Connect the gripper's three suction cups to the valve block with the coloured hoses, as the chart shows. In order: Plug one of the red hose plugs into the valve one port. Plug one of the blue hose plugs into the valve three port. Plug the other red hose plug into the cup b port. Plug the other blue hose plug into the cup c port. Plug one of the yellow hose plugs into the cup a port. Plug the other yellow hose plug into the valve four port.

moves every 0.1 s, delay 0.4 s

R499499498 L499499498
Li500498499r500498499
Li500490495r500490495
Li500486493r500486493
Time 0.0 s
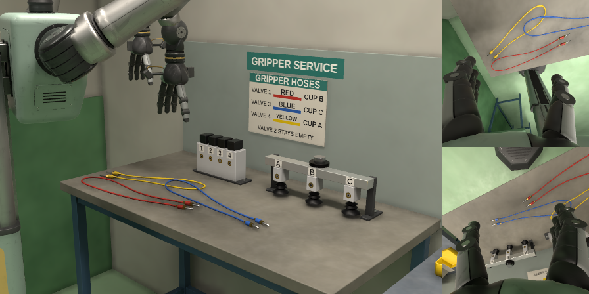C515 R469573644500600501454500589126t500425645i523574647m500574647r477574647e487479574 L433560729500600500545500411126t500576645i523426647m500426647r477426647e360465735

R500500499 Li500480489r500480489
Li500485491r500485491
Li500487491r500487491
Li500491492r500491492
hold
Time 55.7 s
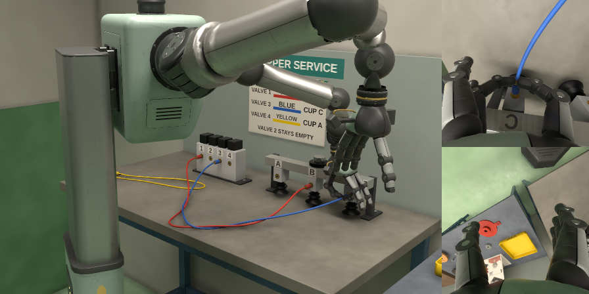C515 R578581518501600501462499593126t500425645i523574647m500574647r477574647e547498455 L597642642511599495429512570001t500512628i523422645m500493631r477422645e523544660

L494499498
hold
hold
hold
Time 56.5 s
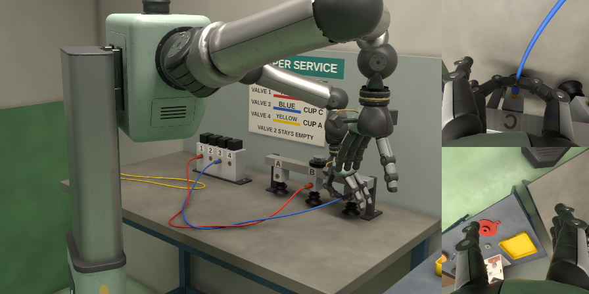C515 R580581519500600501462500593126t500425645i523574647m500574647r477574647e547498455 L597642642513599496429512569000t500511628i523422645m500493631r477422645e521543665

hold
Ri500513491r500513491
Ri500509493r500509493
hold
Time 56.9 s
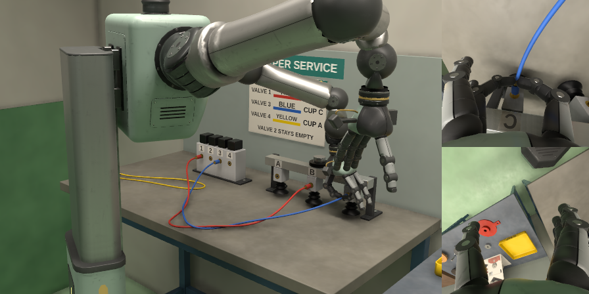C515 R579581519500600501462500593126t500425645i523582643m500574647r477582643e546498454 L597641642513599495429512569000t500511628i523422645m500493631r477422645e521543664

hold
hold
L496500499500501500500t500483488
Lt500488492i500493497m500520484r500494497
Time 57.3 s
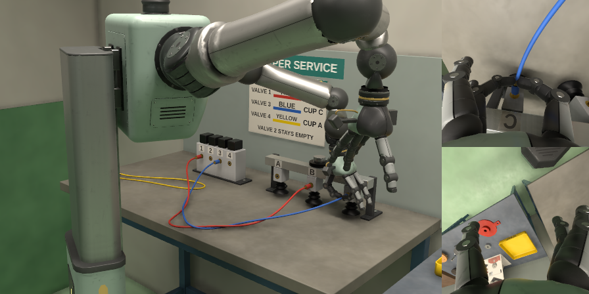C515 R579581519500600501462500593126t500424645i523600631m500574647r477600631e546498454 L597641642513599496429512569000t500511628i523422645m500493631r477422645e521543664

Lt500499498i500486492m500504494r500483490
Lt500507501i500477485m500492499r500482489
Lt500508501i500482488m500490499
Lt500508502i500488491m500490500r500488491
Lt500505501i500495496m500494501
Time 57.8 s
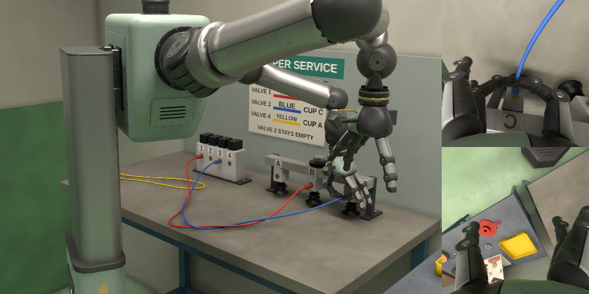C515 R579581519500600501462500593126t500424645i523602629m500574647r477602629e546498454 L597641642513599495429512569001t500511628i523419644m500493631r477420644e521543664

Lt500502500m500498500
L498498500r500498498
L496488497
L492477494t500501500m500499500
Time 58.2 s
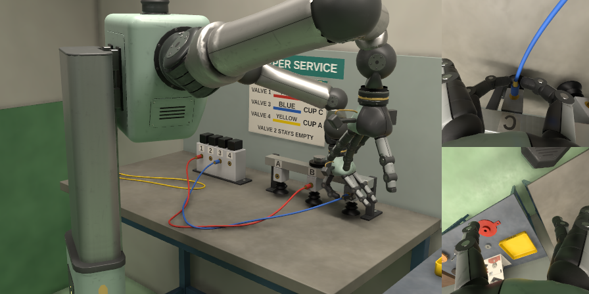C515 R579581519500600501462500593126t500424645i523602629m500574647r477602629e546498454 L596642642512599495429512570017t500518629i523399631m500483630r477401632e521543665

L480471485
L468471479
L458475494
L453480515e472488539
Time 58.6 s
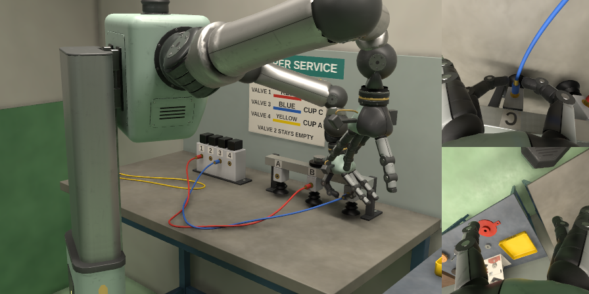C515 R579581519500600501462500593126t500424645i523602629m500574647r477602629e546498454 L595638641512599496429512570019t500519629i523399630m500482630r477398629e521542665

L451482529e468478541
L452484534e463481539
L453485534e459488536
L453485534e456489533
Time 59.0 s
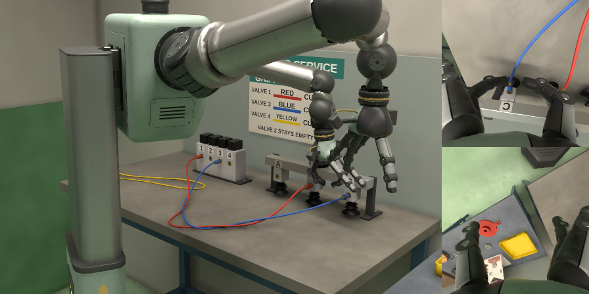C515 R579581519500600501462499593126t500424645i523602629m500574647r477602629e546498454 L581627637513599496429512570021t500520629i523399630m500481631r477397629e515538677

L452484534e454481530
L452484534e453482526
L454485533e450489522
L454485533e448493517
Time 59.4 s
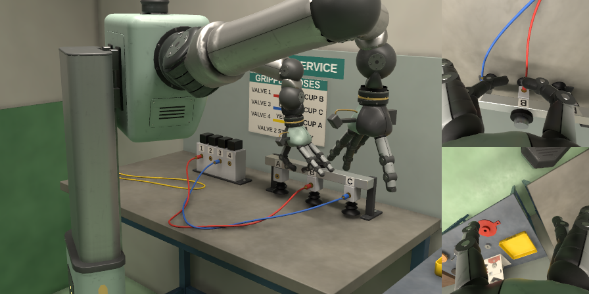C515 R579581519500600501462500593126t500424645i523602629m500574647r477602629e546498454 L561620651513599496429513570021t500520629i523399630m500481631r477397629e498531695

L453484534e443494516
L454484533
L454485533
L454485532500499501500
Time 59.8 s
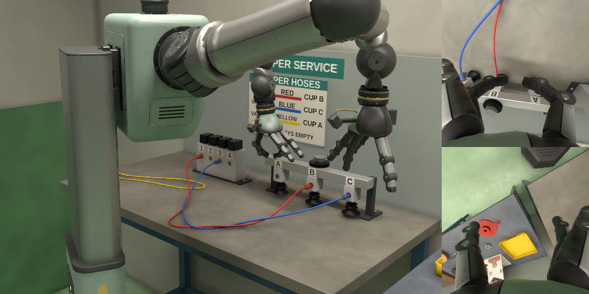C515 R579581519500600501462500593126t500424645i523602629m500574647r477602629e546498454 L540613666513599496429513570021t500520629i523399630m500481631r477397629e475524707

L456485531
L461487528
L470490521
L480493514
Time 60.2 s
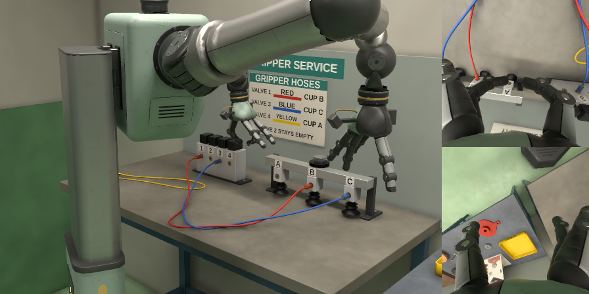C515 R579581519500600501462500593126t500424645i523602629m500574647r477602629e547498455 L520607681513599495429513570021t500520629i523399630m500481631r477397629e448522712

L490496507
hold
hold
hold
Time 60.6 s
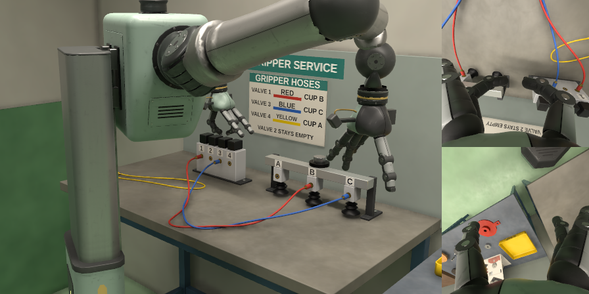C515 R579581519501600501462500593126t500424645i523602629m500574647r477602629e547498455 L504602691513599495429513569021t500520629i523399630m500481631r477397629e426523710

hold
hold
L499499498
hold
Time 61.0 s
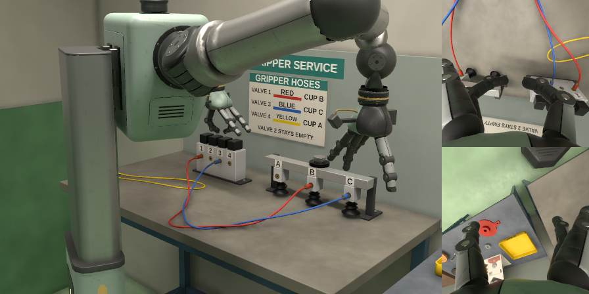C515 R579581519500600501462500593126t500424645i523602629m500574647r477602629e547498455 L503601693513599496429512569021t500520629i523399630m500481631r477397629e424523709

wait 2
B500502502
B500508510
B499516520
B497524530
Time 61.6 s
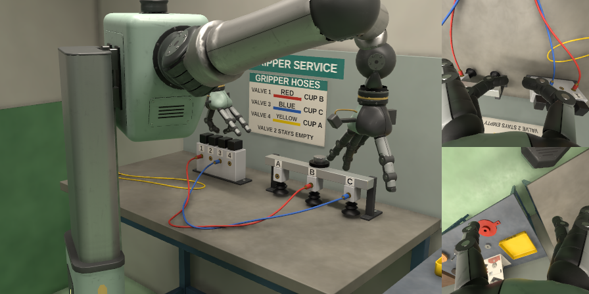C515 R579581519500600501462500593126t500424645i523602629m500574647r477602629e547498455 L503601692512599496429512569021t500520629i523399630m500481631r477397629e424523709

B496533541
B496540550
B495546557
B494552564
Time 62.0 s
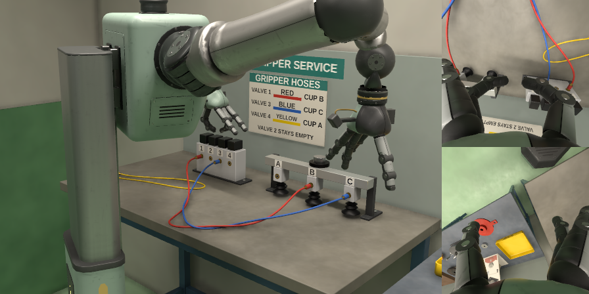C515 R580581525500600501460499591126t500424645i523602629m500574647r477602629e549498461 L498600696512599497427511567021t500520629i523399630m500481631r477397629e418523711

B492557570
B492559574
B491561577
B491562578
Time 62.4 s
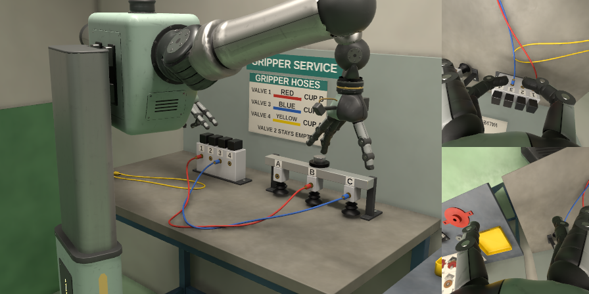C515 R575581560500600501447500584126t500424645i523602629m500574647r477602629e554498491 L469601717513599498418512555021t500520629i523399630m500481631r477397629e388523719

B491562578
B492562578
B492559573
B493555569
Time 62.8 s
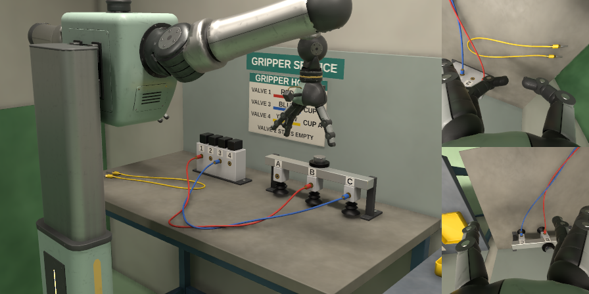C515 R559581610500600501429500570126t500424645i523602629m500574647r477602629e554498537 L420601739513599501407512535021t500520629i523399630m500481631r477397629e340523723

B494549562
B495544555
B495539548
B496531539
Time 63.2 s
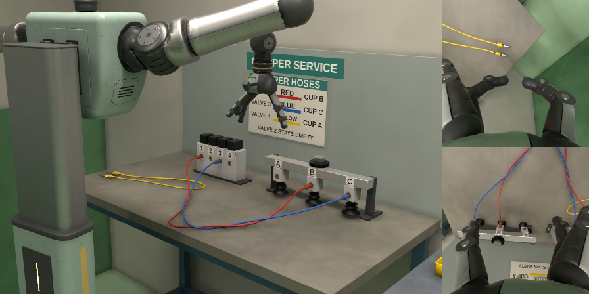C515 R530581657500600500414500552126t500424645i523602629m500574647r477602629e542498585 L365601750513599504402512513021t500520629i523399630m500481631r477397629e291523716

B498523529
B499514519
B500506508
hold
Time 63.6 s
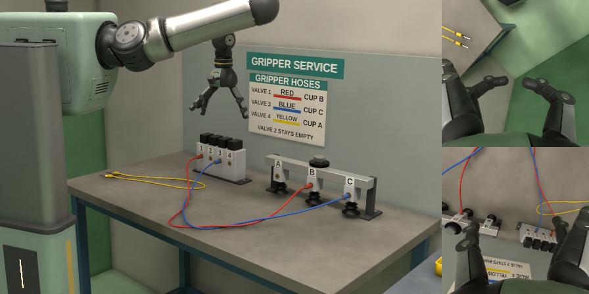C515 R502581686500600500407500536126t500424645i523602629m500574647r477602629e527498617 L324601749512599506401512496021t500520629i523399630m500481631r477397629e258523703

hold
hold
hold
hold
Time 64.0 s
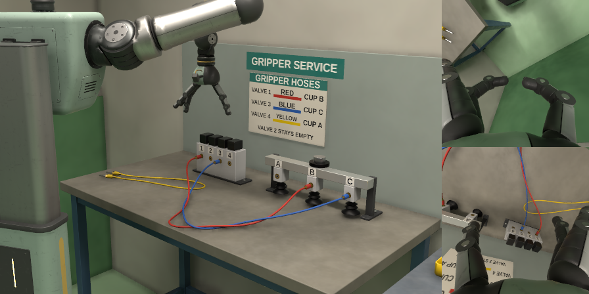C515 R490581695500600501405500530126t500424645i523602629m500574647r477602629e520498629 L309601747512599507401512489021t500520629i523399630m500481631r477397629e246523697

hold
hold
hold
R496503502500497500500t500501500m500499500
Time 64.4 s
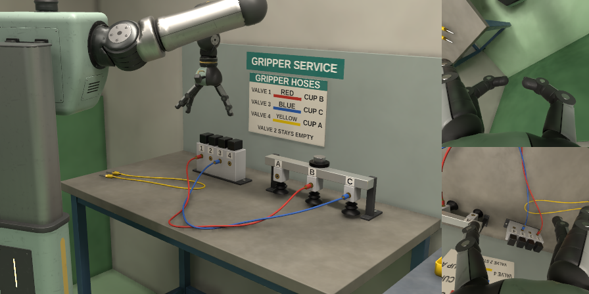C515 R492581695500600501405500530126t500424645i523602629m500574647r477602629e520498629 L310601747511599507401512489021t500520629i523399630m500481631r477397629e246523697

R489507506501494500500t500505500m500495500
R481511511501491501500t500508500m500492500
R476514515501489501500t500510500m500490500
R473517517501487501500t500510500m500490500
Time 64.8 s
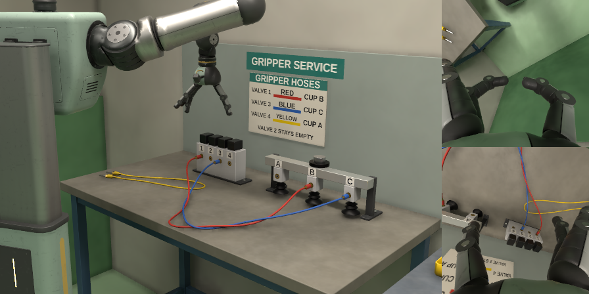C515 R491581695500600501405500530126t500424645i523602629m500574647r477602629e520498629 L310601747511599507401512489021t500520629i523399630m500481631r477397629e246523697

R470519519501485501500t500509500m500490500e490493536
R469519519501485501500t500507499m500489499e488494538
R469519519501485502500t500506499m500489499
R470519519502485502500t500506500m500489500e490510535
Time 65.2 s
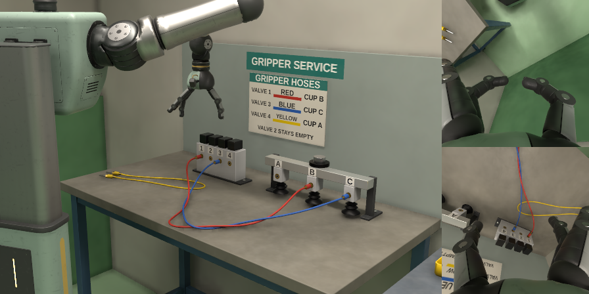C515 R484586700499600501402499518116t500432645i523602629m500565647r477602629e519496637 L310601747511599507401512489021t500520629i523399630m500481631r477397629e246523697

R470519519502485502500t500507500m500489498e488514536
R470519520501485502500t500508500m500489493
R470519520501485502500t500509499m500489488
R469519519501485502500t500509498m500490486
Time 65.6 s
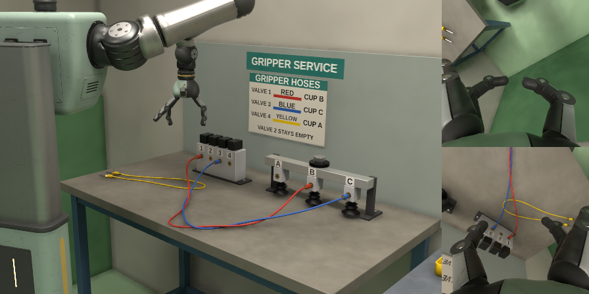C515 R471594709498600502400498495093t500441645i523602629m500552646r477602629e514494654 L310601747511599507401512489021t500520629i523399630m500481631r477397629e246523697

R470519519501485501500t500509496m500490491
R470519519501485501500t500509492m500490495
R470519520501484502500t500509490m500489499e475510531
R471519519501485502500t500510487m500494499e475510528
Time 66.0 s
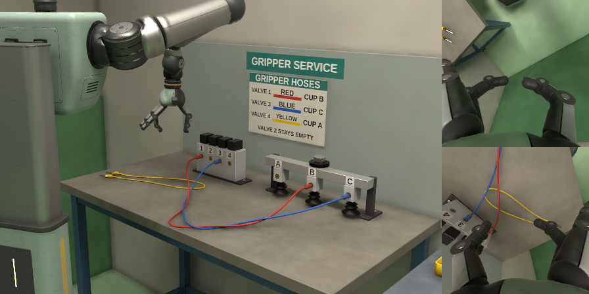C515 R457603719495600502404496472071t500449645i523602629m500538640r477602629e507499670 L310601747511599507401512489021t500520629i523399630m500481631r477397629e246523697

R470519519501485502500t500510491m500495500e472512528
R469520520501485502500t500509494m500496500
R470519520501485502500t500507498
R470519519500485502500t500506500
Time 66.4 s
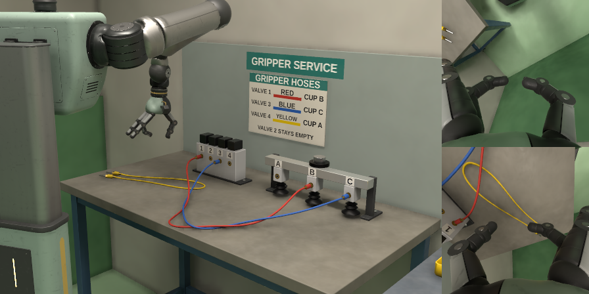C515 R443612728493600501414494450048t500460638i523602629m500526631r477602629e496503685 L309601747511599507401512489021t500520629i523399630m500481631r477397629e246523697

R470519519500485501500t500507501
R470519520501485501500
R470519520501485502500e462514518
R470519519500485502500t500500499m500498499
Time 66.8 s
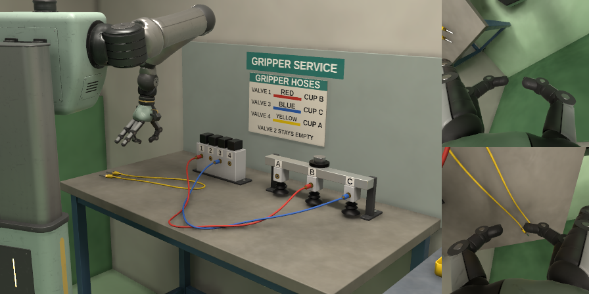C515 R429621737490600499427492432031t500471628i523602629m500520631r477602629e484509696 L309601747511599507401512489021t500520629i523399630m500481631r477397629e246523697

R471518519500485501500t500503498i500498501m500492497r500498501
R475516517500487501500t500502500i500500499m500499500r500500499
R479513514500489501500t500502499i500499500m500497499r500499500
R485509509500492501500t500501501i500502498m500504502r500502498e477517505
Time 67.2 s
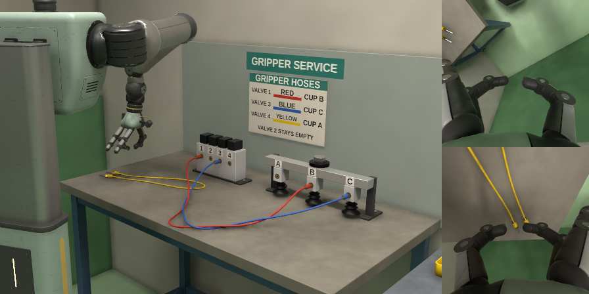C515 R415630747489599496446491417024t500477629i523602629m500519631r477602629e468516705 L309601747511599507401512489021t500520629i523399630m500481631r477397629e246523697

R491506505501495501500i500501500m500503501r500501500e487515503
R496503502e493507500
Ri500501500r500501500e496503502
hold
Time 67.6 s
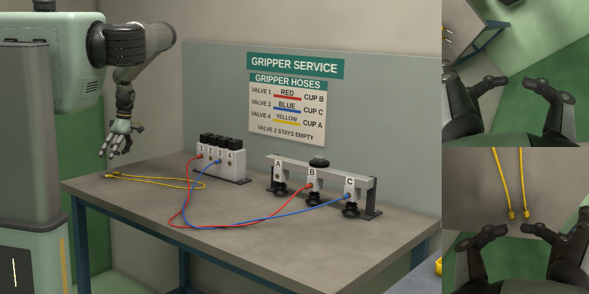C515 R404637755489599493464489407019t500479629i523601630m500516630r477601630e451523710 L309601747511599507401512489021t500520629i523399630m500481631r477397629e246523697

hold
R501499499500500500500
hold
R502505498
